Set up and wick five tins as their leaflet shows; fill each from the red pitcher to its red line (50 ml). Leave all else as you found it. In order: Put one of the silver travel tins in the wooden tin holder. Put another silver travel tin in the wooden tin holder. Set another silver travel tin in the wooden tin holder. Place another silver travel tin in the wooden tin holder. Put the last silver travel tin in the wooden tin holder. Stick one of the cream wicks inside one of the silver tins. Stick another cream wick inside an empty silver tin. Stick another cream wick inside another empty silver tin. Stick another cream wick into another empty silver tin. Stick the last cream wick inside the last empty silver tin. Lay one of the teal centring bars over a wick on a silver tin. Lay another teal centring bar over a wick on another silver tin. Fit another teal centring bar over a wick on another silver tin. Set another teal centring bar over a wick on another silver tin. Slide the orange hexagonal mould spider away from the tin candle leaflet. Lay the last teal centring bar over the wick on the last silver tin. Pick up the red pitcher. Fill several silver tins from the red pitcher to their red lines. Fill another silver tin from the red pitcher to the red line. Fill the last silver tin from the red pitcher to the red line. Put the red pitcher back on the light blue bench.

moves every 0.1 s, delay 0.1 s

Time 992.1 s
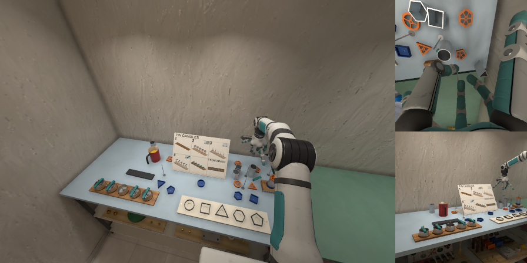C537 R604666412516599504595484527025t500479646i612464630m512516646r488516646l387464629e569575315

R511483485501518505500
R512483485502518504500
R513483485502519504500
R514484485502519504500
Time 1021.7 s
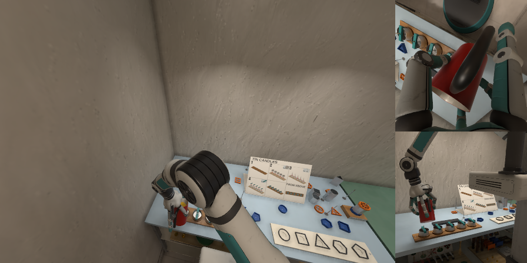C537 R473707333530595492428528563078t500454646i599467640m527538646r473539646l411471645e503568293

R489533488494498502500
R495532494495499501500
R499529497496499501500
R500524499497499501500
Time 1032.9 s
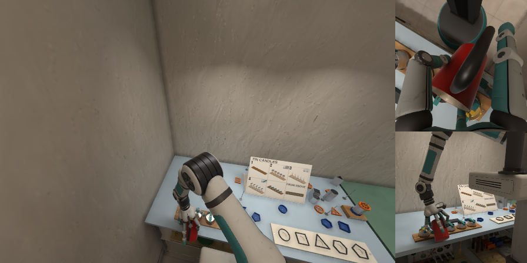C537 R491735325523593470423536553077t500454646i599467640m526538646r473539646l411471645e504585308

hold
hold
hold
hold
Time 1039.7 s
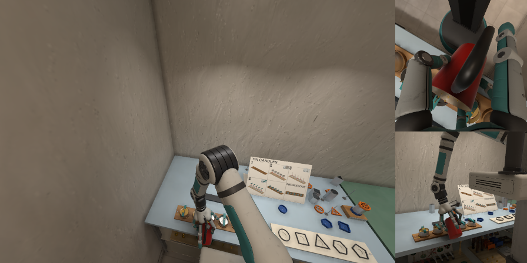C537 R512736321518591463423537552077t500454646i599467640m526538646r473539646l411471645e516582314

hold
hold
R500500498501500500500
hold
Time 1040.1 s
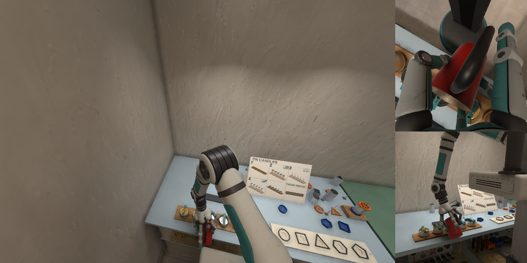C537 R512736321518591463423537552077t500454646i599467640m526538646r473539646l411471645e516583315

hold
R501500499
hold
hold
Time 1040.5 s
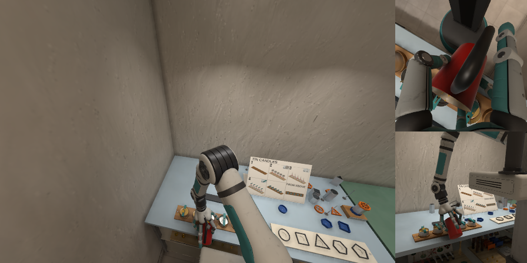C537 R512736321518591464423536552077t500454646i599467640m526538646r473539646l411471645e516582314

hold
hold
hold
hold
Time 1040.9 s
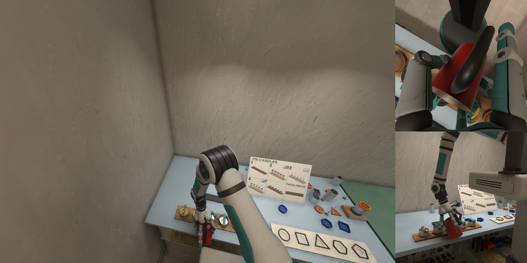C537 R512736321518591463423536552077t500454646i599467640m526538646r473539646l411471645e516582314

hold
hold
R501500499499500500500
R501500499497501501500
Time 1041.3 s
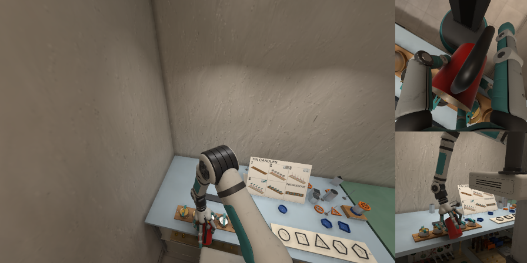C537 R512736321518591463423537552077t500454646i599467640m526538646r473539646l411471645e516582314

R501500499496501501500
R501500500495500501500
R501499500494500502500
R502498500493501502500
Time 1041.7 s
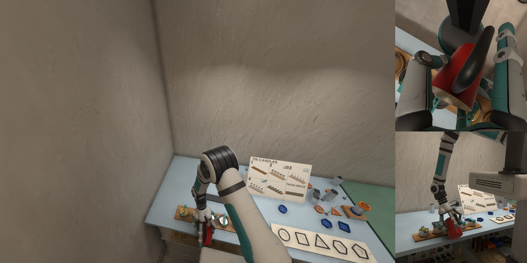C537 R512736321517589458423539550077t500454646i599467640m526538646r473539646l411471645e517585316

R502498501492501502500
R501497502492500502500
R501497501493500501500m486481493r512478493
R501497500495500501500
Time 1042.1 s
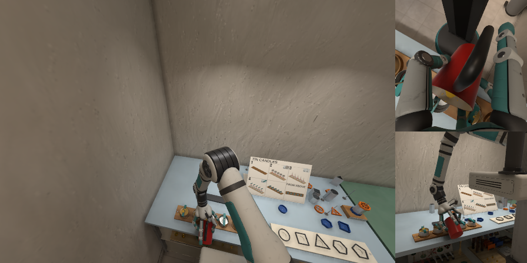C537 R513736322514584447422542546077t500454646i599467640m526538646r474539646l411471645e519588319

R501497500496500501500
R501497500497500501500
R501497500497500501500
hold
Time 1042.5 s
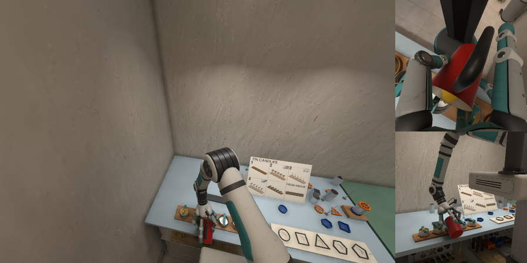C537 R513735322513581443421544544077t500454646i599467640m525538646r472539646l411471645e520590320

R501498499498500500500
R501497499m489480493
R501497499499500500500
R501497499499500501500
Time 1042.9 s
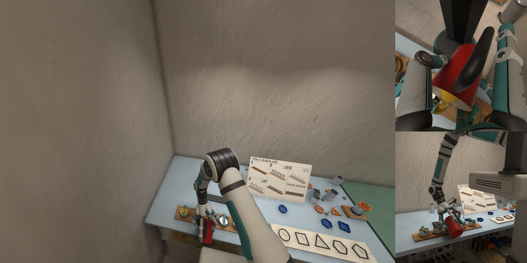C537 R513735322513580441421545543077t500454646i599467640m525538646r472539646l411471645e520591321

R501498500498500501500
R501497500
R501497500498500500500
hold
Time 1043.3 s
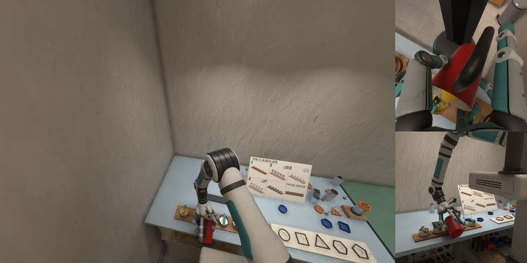C537 R513734322513578439421545541077t500454646i599467640m525538646r472539646l411471645e521592321

R500498499499500500500
R501498499499500501500
R501499498501500500500
R501501498505500499500
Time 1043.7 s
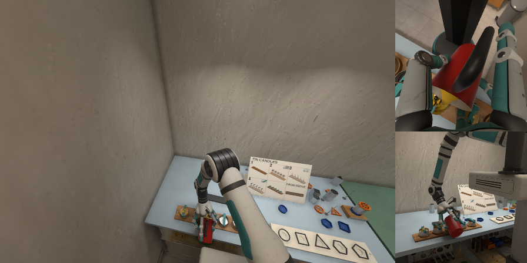C537 R513734322512577438421545541077t500454646i599467640m525538646r472539646l411471645e521592321

R500503497507500499500
R500503497508500499500
R500502497508500498500
R500501498507500499500
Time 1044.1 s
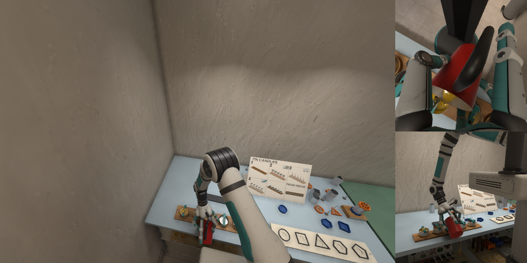C537 R513735322514583445422543545077t500454646i599467640m525538646r473539646l411471645e520589320

R501500499505500499500
R501499499503500499500
hold
hold
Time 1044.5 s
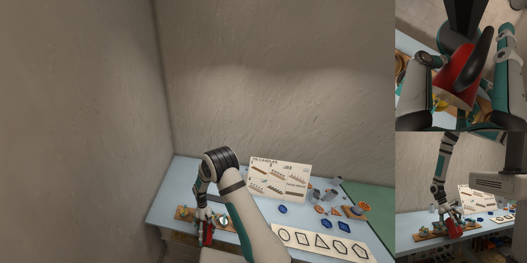C537 R513736321515587452423541549077t500454646i599467640m526538646r473539646l411471645e518587318

hold
hold
hold
hold
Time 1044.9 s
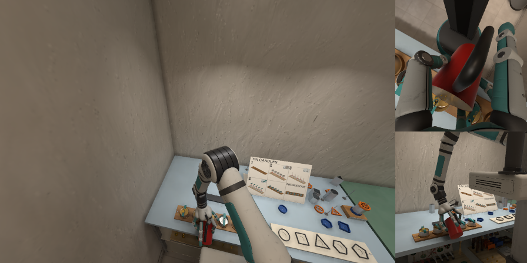C537 R513736321516587452423541549077t500454646i599467640m526538646r473539646l411471645e518587318

Rm490480493
hold
hold
hold
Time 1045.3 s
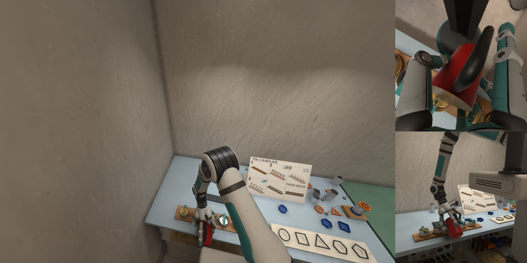C537 R513736321516587452423541549077t500454646i599467640m526537646r473539646l411471645e518587318

hold
hold
hold
hold
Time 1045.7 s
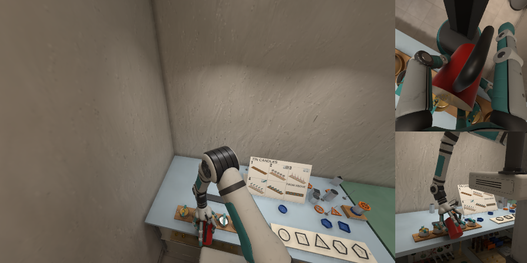C537 R513736321516587452423541549077t500454646i599467640m526537646r473539646l411471645e518587318

R501499500499500501500
R500499500498499502500
R500497501496499503500
R501496501495500503500
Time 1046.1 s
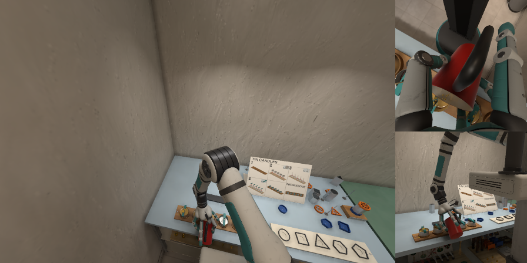C537 R512736322514586451421540547077t500454646i599467640m526537646r473539646l411471645e519587318

R501495501493500503500
R501494501492499503500
R501493501492499503500
R501492501492500502500
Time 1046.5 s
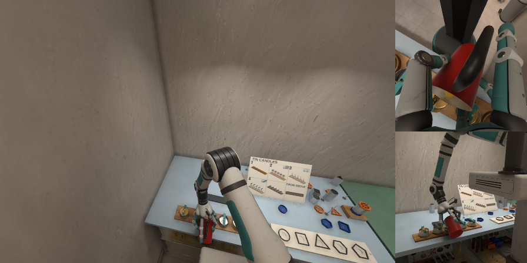C537 R512735322511582443420541543077t500454646i599467640m526537646r473539646l411471645e521589320

R501493500493500501500
R501495500495500501500
R501498499499500500500
R501501498504500499500
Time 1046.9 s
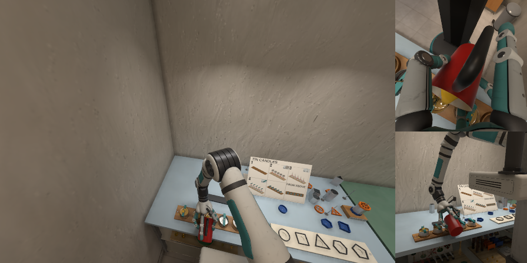C537 R512732322510576436419543539077t500454646i599467640m526537646r473539646l411471645e522592322

R500503497507500499500
R500504497508500499500
R500504497508500499500
R500503498507500499500
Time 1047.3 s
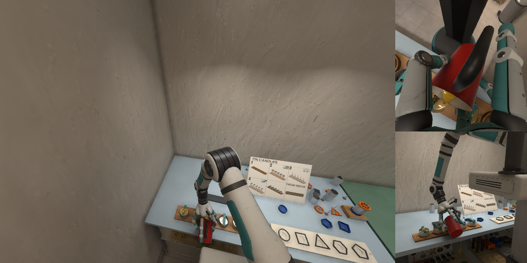C537 R512734322511582444419541543077t500454646i599467640m526537646r473539646l411471645e521590320

R501502498505500499500
R501501499504500499500
hold
hold
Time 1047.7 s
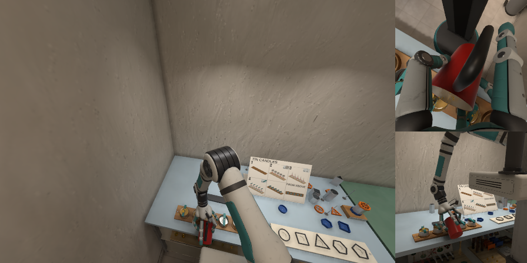C537 R512736322513586450420539546077t500454646i599467640m526537646r473539646l411471645e520587319

hold
hold
hold
hold
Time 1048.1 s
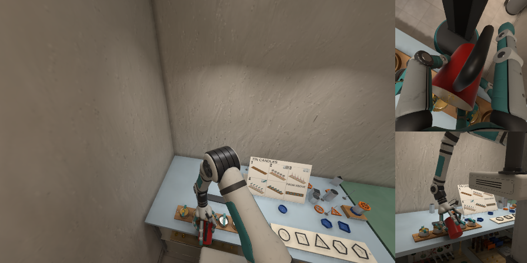C537 R512736322513586450420539546077t500454646i599467640m526537646r473539646l411471645e520587319

hold
hold
hold
hold
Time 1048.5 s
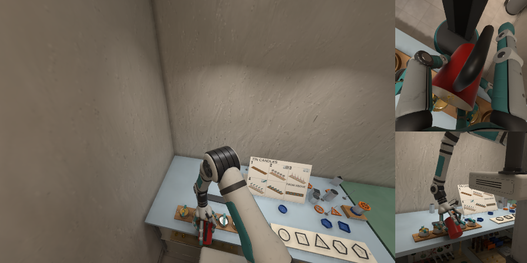C537 R512736322513586450420539546077t500454646i599467640m526537646r473539646l411471645e520587319

hold
hold
hold
R502496498
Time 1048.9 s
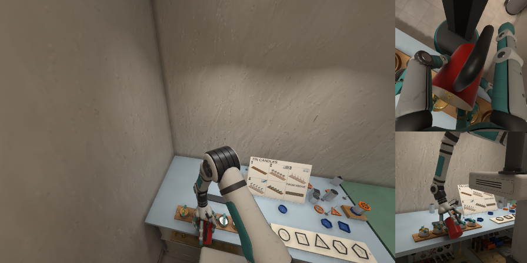C537 R512736322513586450420539546077t500454646i599467640m526537646r473539646l411471645e520587319

R504491497
R507486495
R510484494500500500500t500527490m489480493r511478493
R517486493
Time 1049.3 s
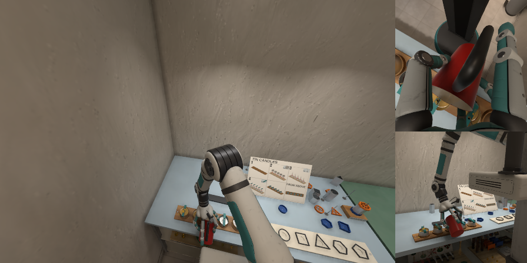C537 R514733321512586450420538546077t500454646i599467640m526537646r473539646l411471645e521584317

R523490493501500500500
R526495493
R527498493
R526503495
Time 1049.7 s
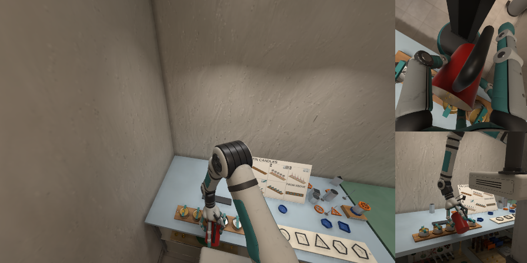C537 R524729318512586451420538547077t500454646i599467640m526537646r473539646l411471645e526579316

R523507497501500499500
R516510498
R510511500
R506509500
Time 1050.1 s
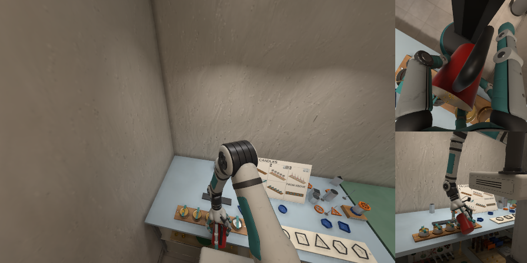C537 R532733317513587452420538547077t500454646i599467640m526537646r473539646l411471645e531580319

R504506500
hold
hold
hold
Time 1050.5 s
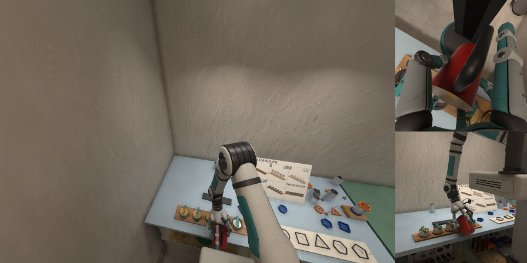C537 R533736317513587452420538547077t500454646i599467640m526537646r473539646l411471645e532583321

hold
hold
hold
hold
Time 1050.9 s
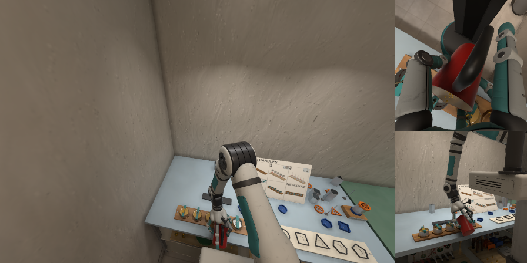C537 R533736317513587452420538547077t500454646i599467640m526537646r473539646l411471645e532583321

R501499500
hold
hold
hold
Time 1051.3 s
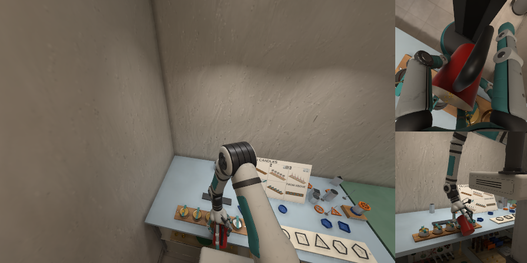C537 R534736317513587452420538547077t500454646i599467640m526537646r473539646l411471645e532583321

hold
R501499499
hold
hold
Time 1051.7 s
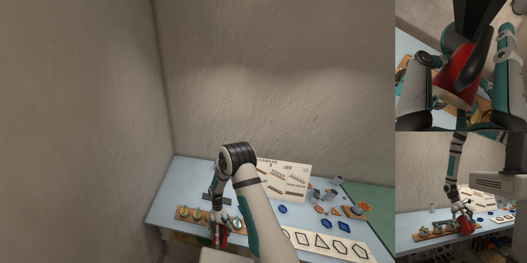C537 R534736318513587452420538547077t500454646i599467640m526537646r473539646l411471645e532583321

hold
hold
R501499499499500501500
R501498500497500501500
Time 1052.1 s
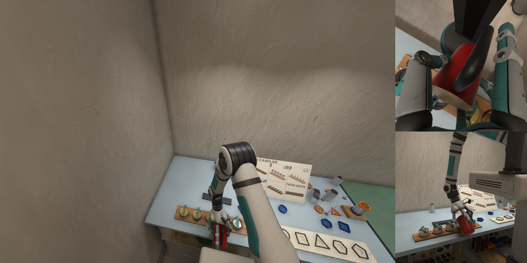C537 R534736318513587452420538547077t500454646i599467640m526537646r473539646l411471645e532583321

R501497500496500501500
R501496500495500502500
R501495500493500502500
R501494500492500502500
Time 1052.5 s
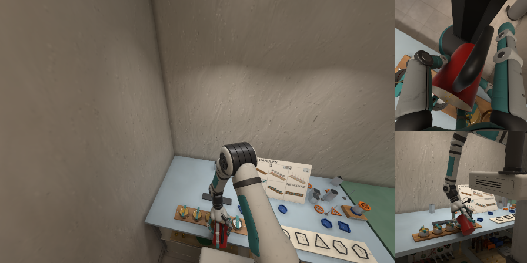C537 R534735318511584446419539545077t500454646i599467640m526537646r473539646l411471645e533585322

R501493500491500502500
R501493501492500502500
R501494501494500501500
R501495500495500501500
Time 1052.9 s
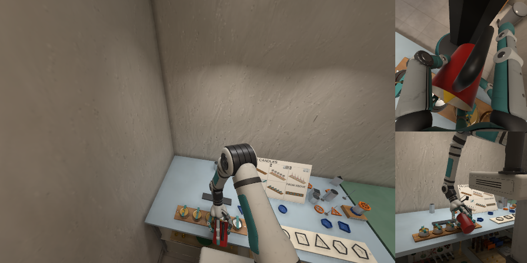C537 R534732318509577437418542540077t500454646i599467640m526537646r473539646l411471645e535588324

R501496499496500501500
R501496499496500501500
R501497500
R501497500498500500500
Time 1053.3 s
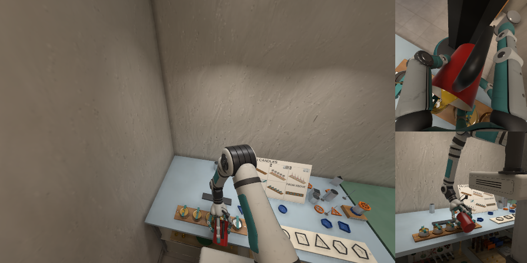C537 R534731318508574433418543537077t500454646i599467640m526537646r473539646l411471645e536590325

R501497500498500500500
R501498500498500500500
R501498499498500501500
R501497499498500501500
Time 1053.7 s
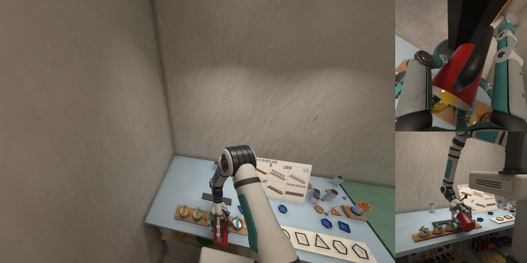C537 R534731319508571430418544536077t500454646i599467640m526537646r473539646l411471645e536591325

R501497500498500500500
R500497500498500500500
hold
R501498499498500501500
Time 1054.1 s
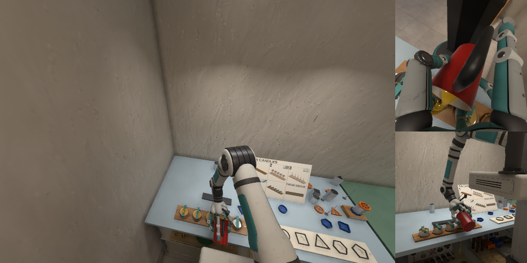C537 R534730319508569428418545535077t500454646i599467640m526537646r473539646l411471645e536592326

R501498499
R501498500
R501499499501500499500
R500501497504500499500
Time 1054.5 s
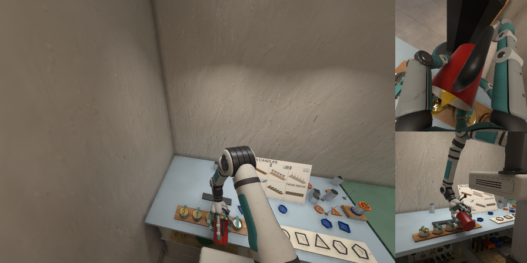C537 R534730319507568427417545534077t500454646i599467640m526537646r473539646l411471645e536593326

R500503496507500499500
R500504497508500499500
R500504497508500499500
R501503497507500499500
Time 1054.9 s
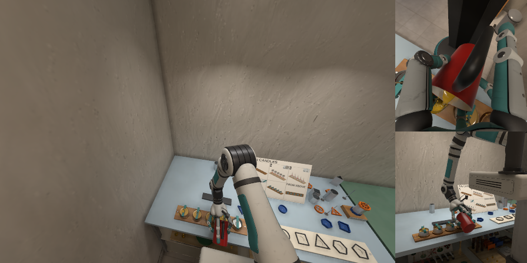C537 R533732318509575435418543538077t500454646i599467640m526537646r473539646l411471645e535590325

R501501498505500499500m487481493r514479493
R501501499504500499500
hold
R500499499
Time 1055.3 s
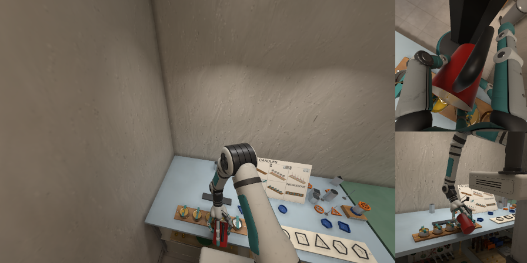C537 R534734318510580441419541542077t500454646i599467640m525538646r473539646l411471645e535587323

hold
hold
hold
hold
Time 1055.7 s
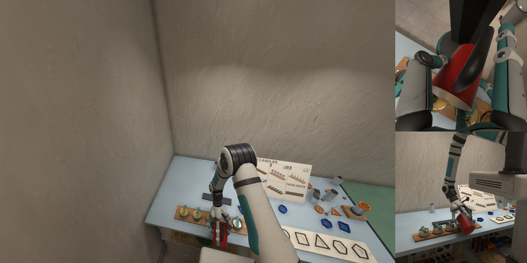C537 R533734318510580441419541542077t500454646i599467640m525538646r473539646l411471645e534587323

hold
hold
hold
hold
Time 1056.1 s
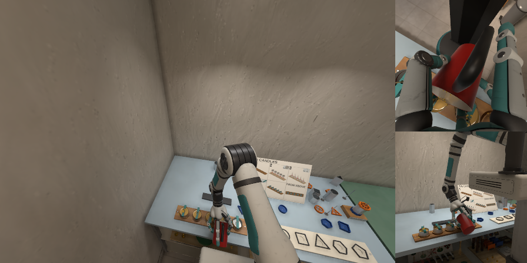C537 R533734318510580440419541542077t500454646i599467640m525538646r473539646l411471645e534587323

hold
hold
hold
hold
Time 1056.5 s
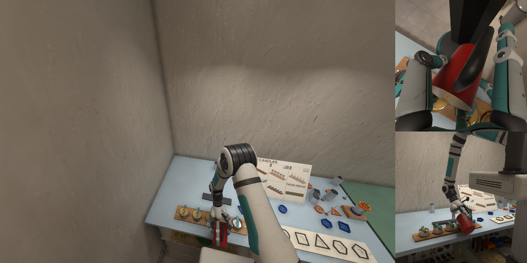C537 R533734318510580440419541542077t500454646i599467640m525538646r473539646l411471645e534587323

hold
hold
hold
hold
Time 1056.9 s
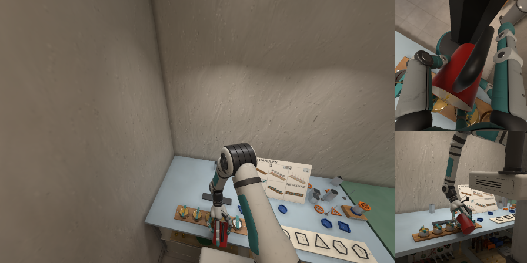C537 R533734318510580440419541542077t500454646i599467640m525538646r473539646l411471645e534587323

hold
hold
hold
hold
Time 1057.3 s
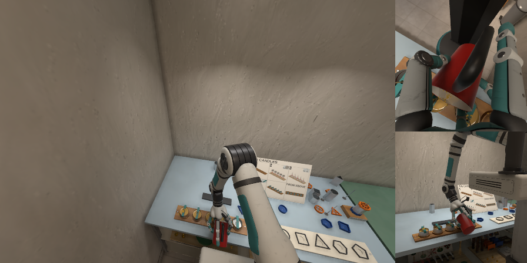C537 R533734318510580440419541542077t500454646i599467640m525538646r473539646l411471645e534587323

hold
hold
hold
hold
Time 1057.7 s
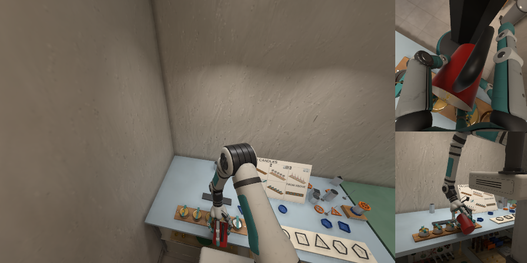C537 R533734318510580440419541542077t500454646i599467640m525538646r473539646l411471645e534587323

hold
hold
hold
hold
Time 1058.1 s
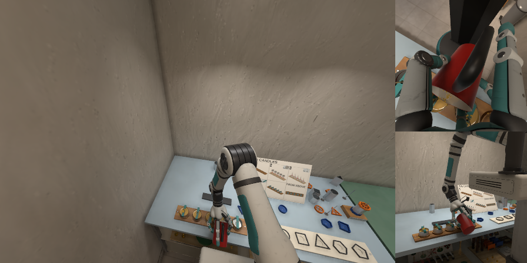C537 R533734318510580440419541542077t500454646i599467640m525538646r473539646l411471645e534587323

hold
hold
hold
hold
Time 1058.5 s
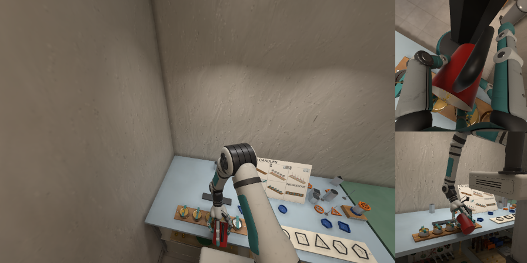C537 R533734318510580440419541542077t500454646i599467640m525538646r473539646l411471645e534587323

hold
hold
R502495498
R504491498
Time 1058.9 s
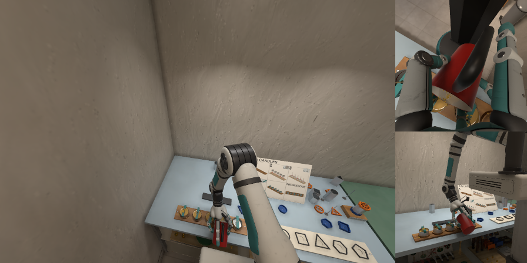C537 R534733318510580440419541542077t500454646i599467640m525538646r473539646l411471645e534587323

R505487498501500500500
R507485498
R512485497
R518486495501500500500
